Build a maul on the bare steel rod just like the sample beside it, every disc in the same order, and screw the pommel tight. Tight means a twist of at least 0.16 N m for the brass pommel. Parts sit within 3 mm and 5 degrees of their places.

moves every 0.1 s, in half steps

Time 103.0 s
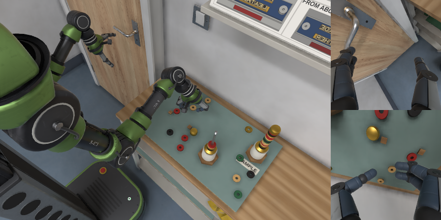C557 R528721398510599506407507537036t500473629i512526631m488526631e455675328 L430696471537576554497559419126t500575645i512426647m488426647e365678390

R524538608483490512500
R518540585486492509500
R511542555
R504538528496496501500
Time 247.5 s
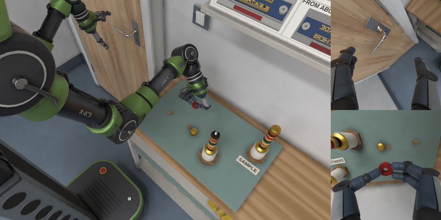C557 R529699387504600496434506575020t500482629i512518631m488518631e462643334 L430667471537576554497559419126t500575645i512426647m488426647e365649390

hold
hold
R502490489500498500500
R506482476500496500500
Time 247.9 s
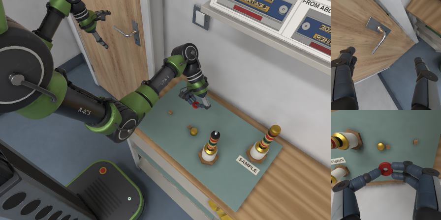C557 R529698387504600496434506575020t500482629i512518631m488518631e462642334 L430666471537576554497559419126t500575645i512426647m488426647e365648390

R517466452500492500500
R526452431499486498500
R536438411499482498500
R540430397497480499500
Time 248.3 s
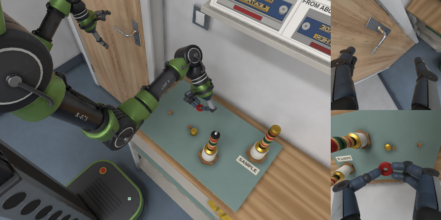C557 R533691378504600496429506570020t500482629i512518631m488518631e460644328 L430666471537576554497559419126t500575645i512426647m488426647e365648390

R544424391497478499500
R544424391497478497500
R540430397497480497500
R535440407497482497500 L497498499
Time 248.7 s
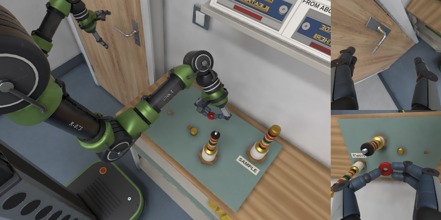C557 R540679360506600496421507561020t500482629i512518631m488518631e458646321 L430666471537576554497559419126t500575645i512426647m488426647e365648390

R526460429497486497500
R519480451
R508498474499494498500
R502506489500498500500
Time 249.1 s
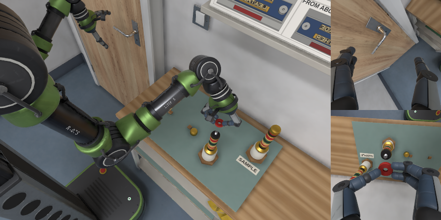C557 R544675351507600495418508556020t500482629i512518631m488518631e457646318 L430666471537576554497559419126t500575645i512426647m488426647e365648390

R499508496
R499508498
hold
hold
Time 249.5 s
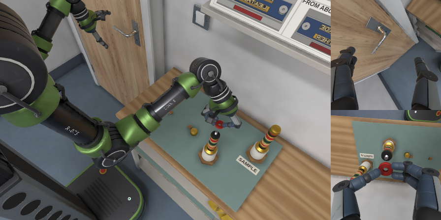C557 R544676350507600495417508555020t500482629i512518631m488518631e457646317 L430666471537576554497559419126t500575645i512426647m488426647e365648390

R497500499
hold
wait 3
R492514490
R488526483
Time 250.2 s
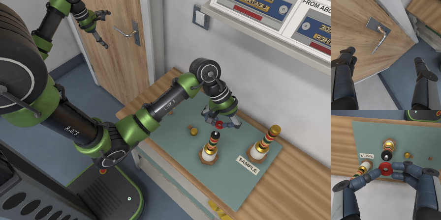C557 R544677350507600495417508555020t500482629i512518631m488518631e456646317 L430666471537576554497559419126t500575645i512426647m488426647e365648390

R488534483
R492530488
R496524495499500498500
R499520498501500497500
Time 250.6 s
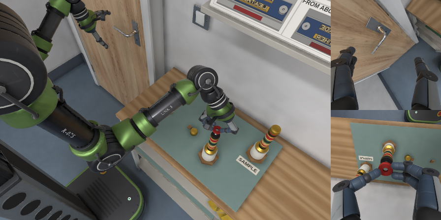C557 R543682348507600495417508555020t500482629i512518631m488518631e453647315 L430666471537576554497559419126t500575645i512426647m488426647e365648390

R497520497510500492500
R496522495519500487500
R494524496519500487500
R497522497
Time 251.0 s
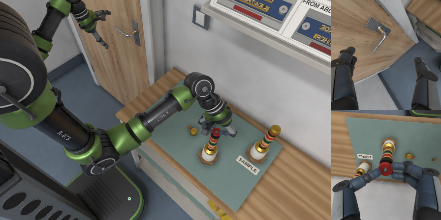C557 R543686348512599502418509556020t500482629i512518631m488518631e449648312 L430666471537576554497559419126t500575645i512426647m488426647e365648390

R497514499
hold
hold
hold
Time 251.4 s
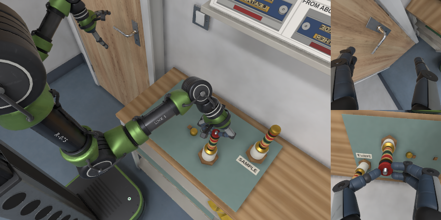C557 R543688348514599504418509556020t500482629i512518631m488518631e448648311 L430666471537576554497559419126t500575645i512426647m488426647e365648390

hold
hold
R500500500490500508500
R501502502481500513500t500509495i500494498m500494498
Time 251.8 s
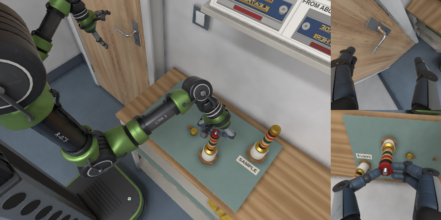C557 R543688348513599504418509556020t500482629i512518631m488518631e448648312 L430666471537576554497559419126t500575645i512426647m488426647e365648390

R501502502481500513500t500503498i500498499m500498499
R501502502t500499500i500501500m500501500
Rt500497500i500502500m500502500
Rt500496500i500504500m500504500
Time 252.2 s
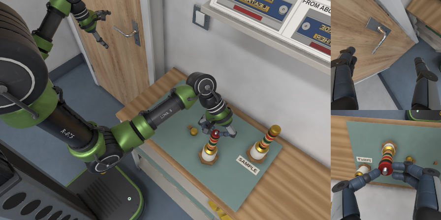C557 R543689348507600495417509555022t500480629i512520631m488519631e452647315 L430666471537576554497559419126t500575645i512426647m488426647e365648390

Rt500495500i500505500m500505500
Rt500494501i500506500m500506500
hold
hold
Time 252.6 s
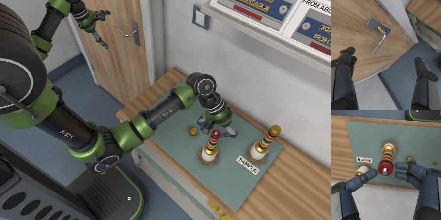C557 R543689348507600495417509555033t500475629i512525631m488525631e452647315 L430666471537576554497559419126t500575645i512426647m488426647e365648390

R500490500500498500500t500493500i500507499m500507500
R501482504500496500500t500493500
R505482513500490500500
R506490523501482502500i500502500
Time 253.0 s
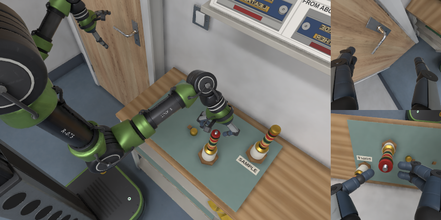C557 R544687350507600495415509553047t500468630i512532630m488531631e453647315 L430666471537576554497559419126t500575645i512426647m488426647e365648390

R503510539503472501500
R495528551503464503500
R480546558503458503500
R466556559503454503500
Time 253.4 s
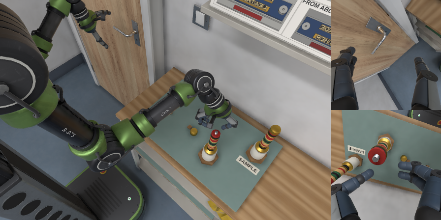C557 R543691358506600498406506535048t500467630i512532631m488532631e453647316 L430666471537576554497559419126t500575645i512426647m488426647e365648390

R458562555501452504500
R453564553501452504500
R454564555499452504500
R454566555499454503500
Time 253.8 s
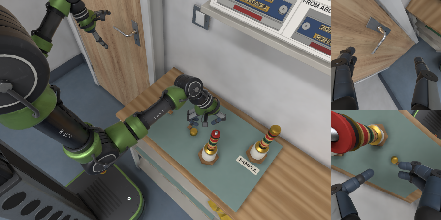C557 R535702367504600499400504508048t500467630i512532631m488532631e449648314 L430666471537576554497559419126t500575645i512426647m488426647e365648390

R459570553499454503500
R465576551499454504500
R475584543502456506500
R485588535504462505500
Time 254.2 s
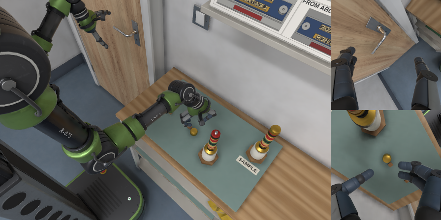C557 R530715375502600498402501482048t500467630i512532631m488532631e448648314 L430666471537576554497559419126t500575645i512426647m488426647e365648390

R491582522504472505500
R496568512503482503500
R497546503
R498528501
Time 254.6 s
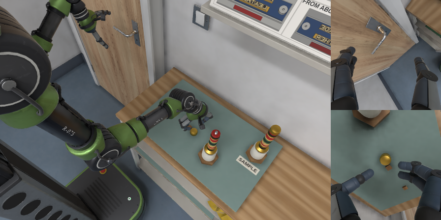C557 R529726378500600500404500472048t500467630i512532631m488532631e451647316 L430666471537576554497559419126t500575645i512426647m488426647e365648390

R499514498
R499508498
hold
hold
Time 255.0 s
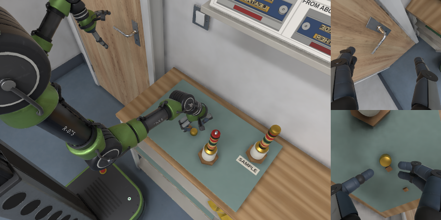C557 R529728378500600500404500472048t500467630i512532631m488532631e451647317 L430666471537576554497559419126t500575645i512426647m488426647e365648390

hold
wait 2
R497522499
R499546498
R499564498
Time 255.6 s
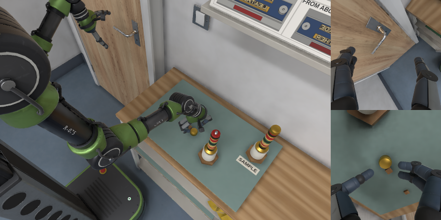C557 R529732378500600500404500472048t500467630i512532631m488532631e452647317 L430666471537576554497559419126t500575645i512426647m488426647e365648390

R500564500
R500552500
R497536499
R497520499
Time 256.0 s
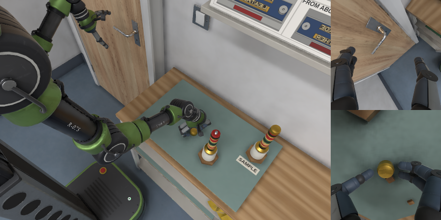C557 R529741378500600500404500472048t500467630i512532631m488532631e455646320 L430666471537576554497559419126t500575645i512426647m488426647e365648390

hold
hold
R499500498
hold
Rt500505500i500495500m500495500
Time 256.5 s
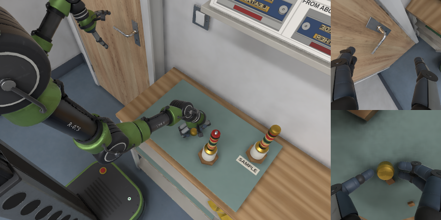C557 R529742378500600500404500472048t500467630i512532631m488532631e455646321 L430666471537576554497559419126t500575645i512426647m488426647e365648390

hold
Rt500505500i500495500m500495500
Rt500505500i500495500m500495500
Rt500505500i500495500m500495500
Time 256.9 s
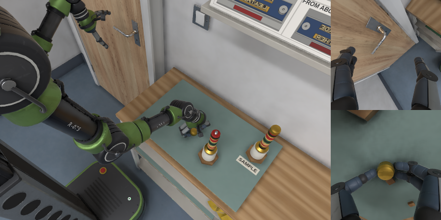C557 R529742378500600500404500472036t500473630i512526631m488526631e455646321 L430666471537576554497559419126t500575645i512426647m488426647e365648390

Rt500505500i500495500m500495500
Rt500500499i500495500m500495500
Ri500495500m500495500
Rt500504498i500498499m500498499
Rt500511496i500496498m500496498
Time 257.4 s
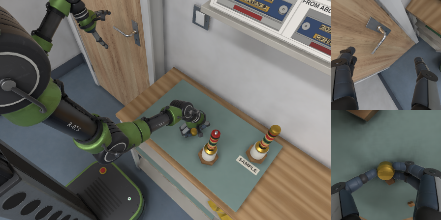C557 R529742378500600500404500472030t500474629i512521631m488521631e455646321 L430666471537576554497559419126t500575645i512426647m488426647e365648390

Rt500516493i500493496m500493496
Rt500515492i500491495m500490495
Rt500514493i500489495m500489495
Ri500488495
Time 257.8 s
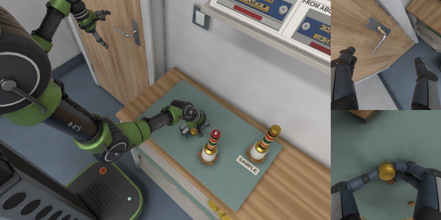C557 R529742378500600500404500472027t500479628i512523631m488522631e456646321 L430666471537576554497559419126t500575645i512426647m488426647e365648390

Rt500512495
hold
hold
R497492499
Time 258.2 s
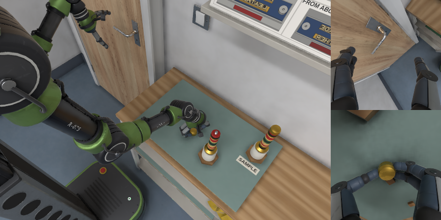C557 R529742378500600500404500472027t500478628i512522631m488522631e456646321 L430666471537576554497559419126t500575645i512426647m488426647e365648390

R497484499
R497468499
R500452500
R499434498i500488494m500488494
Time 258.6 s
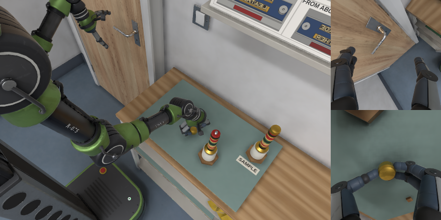C557 R529737378500600500404500472027t500479628i512523631m488522631e454647319 L430666471537576554497559419126t500575645i512426647m488426647e365648390

R499418496499502498500
R497400491497504497500
R495384487497508497500
R498376477497510497500
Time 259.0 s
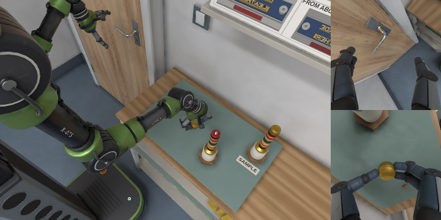C557 R529720376502600499403501475027t500479628i512523631m488522631e449648315 L430666471537576554497559419126t500575645i512426647m488426647e365648390

R504374469497510497500
R512378457497508499500
R522382450499506503500t500511496
R530386441499504504500
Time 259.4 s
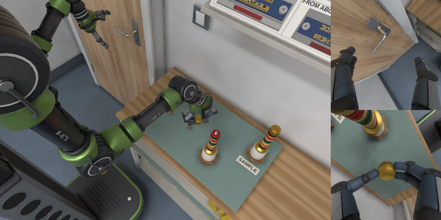C557 R531701370502600498402502479027t500478628i512523631m488522631e446648312 L430666471537576554497559419126t500575645i512426647m488426647e365648390

R535388439502502506500
R538392433502502506500
R540396433
R536410434499502504500
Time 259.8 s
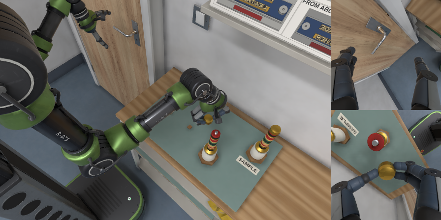C557 R537685361500600499402499480027t500478629i512522631m488522631e449648312 L430666471537576554497559419126t500575645i512426647m488426647e365648390

R532424442499500504500
R524448455
R516470469501500502500
R509492482
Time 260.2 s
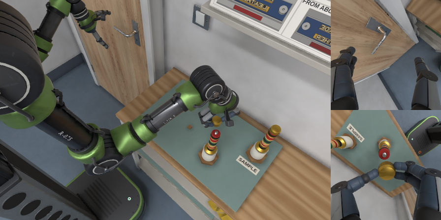C557 R542675352497600500402497480027t500478629i512522631m488522631e453647313 L430666471537576554497559419126t500575645i512426647m488426647e365648390

R504504492
R499508496
R497506499
R497504499i500487493m500487493
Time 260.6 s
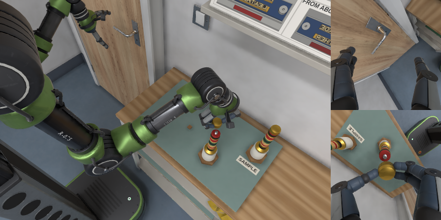C557 R542677352497600500402497480027t500478629i512522631m488522631e453647313 L430666471537576554497559419126t500575645i512426647m488426647e365648390

hold
hold
hold
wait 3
R502512487501500502500
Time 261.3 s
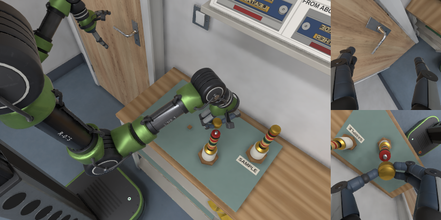C557 R542677352497600500402497480027t500478629i512522631m488522631e452647313 L430666471537576554497559419126t500575645i512426647m488426647e365648390

R504526475500500506500
R503532473
R502528482
R500520494
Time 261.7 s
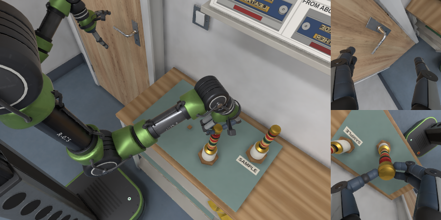C557 R543681348494600500402495480027t500478629i512522631m488522631e452648312 L430666471537576554497559419126t500575645i512426647m488426647e365648390

R499516498
R497514499
R497512499
R497510499
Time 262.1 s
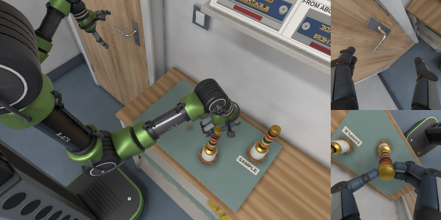C557 R543684348494600500402494480027t500478629i512522631m488522631e452648312 L430666471537576554497559419126t500575645i512426647m488426647e365648390

R497508499t500511496
hold
hold
hold
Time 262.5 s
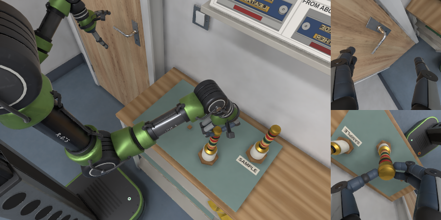C557 R543685348495600500402495480027t500478629i512522631m488522631e451648312 L430666471537576554497559419126t500575645i512426647m488426647e365648390

R497500499500508494500t500508498i500489494m500489494
R495500498500522489500t500507499i500490495m500491495
R495500498499560490500t500506499i500491495
R495500498498600494500m500492495
